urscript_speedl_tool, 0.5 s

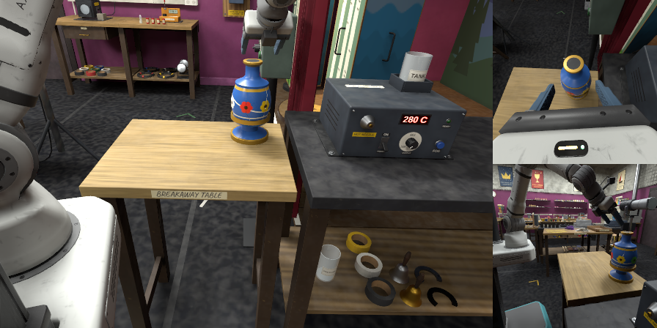R 44 159 864, -12 70 71, 99 0 16, 80. Camera 465, 2 52 86, 100 -4 0

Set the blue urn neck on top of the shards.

halt
